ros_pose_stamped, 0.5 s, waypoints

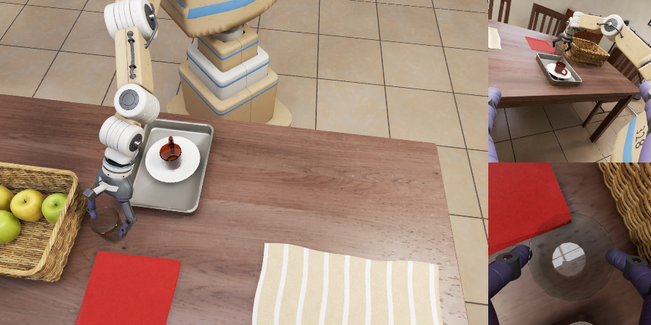R 515 -719 70, 20 -51 -84, -93 -37 0, 69, tips 0 -44 146, 0 42 146. L 321 120 323, 21 -97 -12, -87 -25 43, 126, tips 0 75 146, 0 -74 147. Camera 954 -677 875, -40 33 -85, 61 79 2
right_pose: {position: {x: 0.5149, y: -0.7189, z: 0.0701}, orientation: {x: 0.795, y: -0.536, z: 0.235, w: 0.161}}
right_gripper: {position: 0.0695}
right_thumb: {thumb_x: 0.0000, thumb_y: -0.0437, thumb_z: 0.1457}
right_index: {index_x: 0.0000, index_y: 0.0423, index_z: 0.1463}
left_pose: {position: {x: 0.3208, y: 0.1195, z: 0.3234}, orientation: {x: 0.673, y: -0.326, z: 0.412, w: 0.521}}
left_gripper: {position: 0.1261}
left_thumb: {thumb_x: 0.0000, thumb_y: 0.0746, thumb_z: 0.1460}
left_index: {index_x: 0.0000, index_y: -0.0741, index_z: 0.1465}

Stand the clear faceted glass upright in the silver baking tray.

right_pose: {position: {x: 0.5156, y: -0.7191, z: 0.0661}, orientation: {x: 0.795, y: -0.535, z: 0.235, w: 0.160}}
right_gripper: {position: 0.0772}
right_thumb: {thumb_x: 0.0000, thumb_y: -0.0474, thumb_z: 0.1456}
right_index: {index_x: 0.0000, index_y: 0.0467, index_z: 0.1463}
left_pose: {position: {x: 0.3209, y: 0.1198, z: 0.3232}, orientation: {x: 0.673, y: -0.326, z: 0.412, w: 0.521}}
